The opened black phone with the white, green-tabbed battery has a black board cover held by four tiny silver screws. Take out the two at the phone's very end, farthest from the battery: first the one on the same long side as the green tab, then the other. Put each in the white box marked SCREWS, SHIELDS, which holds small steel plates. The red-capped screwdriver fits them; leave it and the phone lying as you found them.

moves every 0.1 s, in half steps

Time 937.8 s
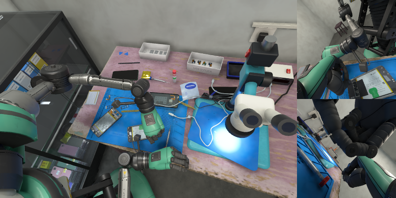C557 R511661279580558484560423520000t513540623i521548625m504550625r488551622l472553609e460643195 L480659303500600500476500597000t518459606i519447608m506456569r490459561l479460555e397604344

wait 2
Ri501503500
Ri501503500
Lt500498499i500502499
Ri500503500
Ri500503500 L500498500
L494488499
L492478499
L489476498
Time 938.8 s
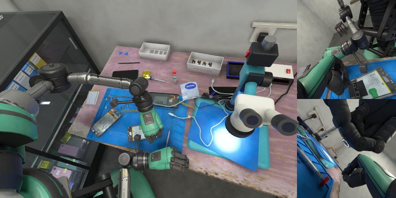C557 R511661279580558484560423520000t513540623i521548625m504550625r488551622l472553609e460643195 L479656303500600500476500597000t518459606i519447608m506456568r490459561l478460555e396603345

L489476498
L490476497i500501499
Ri500502500 L492478499
L496486501
hold
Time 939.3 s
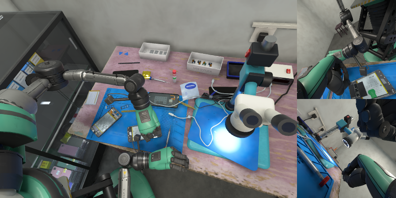C557 R511661279580558484560423520000t513540623i521548625m504550625r488551622l472553609e460643195 L477651303500600500476500597000t518459606i519447608m506456568r490459561l478460555e394600346

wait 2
Ri501503500 L499500498
Ri501503500
Ri500503500 Lt500499499
Ri500503500
R501498502
R506490505502492499500
